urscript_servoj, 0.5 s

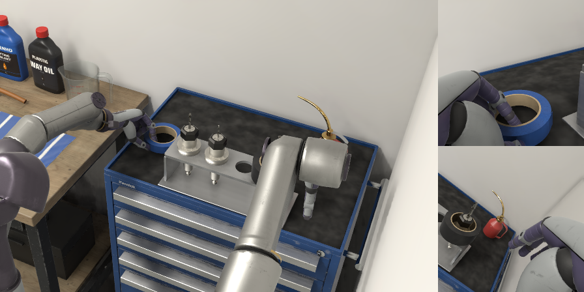R joints -10 -2 77 -24 62 5, 453 -375 1256, 15 1 -99, 99 0 15, 106, tips 16 -12 136, 28 115 137, 5 115 138, -18 116 134. L joints -4 46 59 23 31 -18, 730 145 990, 14 -51 -85, -97 10 -22, 0, tips 17 -37 136, 24 -66 138, 5 -33 90, -11 -29 79. Camera -425 -456 2064, 73 25 -64, 36 -93 6
servoj([-0.1768, -0.0343, 1.3386, -0.4141, 1.0871, 0.0792]) # right
rq_move(0) # right
set_thumb([0.016, -0.012, 0.136]) # right
set_index([0.028, 0.115, 0.137]) # right
set_middle([0.005, 0.115, 0.138]) # right
set_ring([-0.018, 0.116, 0.134]) # right
servoj([-0.0785, 0.7947, 1.0311, 0.4059, 0.5395, -0.3218]) # left
rq_move(255) # left
set_thumb([0.017, -0.037, 0.136]) # left
set_index([0.024, -0.066, 0.138]) # left
set_middle([0.005, -0.033, 0.090]) # left
set_ring([-0.011, -0.029, 0.079]) # left

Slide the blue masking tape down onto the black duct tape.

set_index([0.029, 0.115, 0.138]) # right
set_ring([-0.017, 0.116, 0.134]) # right
servoj([-0.2018, 0.8473, 0.8217, 0.1855, 0.6073, -0.0075]) # left
rq_move(254) # left
set_thumb([0.019, -0.050, 0.132]) # left
set_index([0.023, -0.053, 0.133]) # left
set_middle([0.005, -0.031, 0.081]) # left
set_ring([-0.011, -0.028, 0.070]) # left
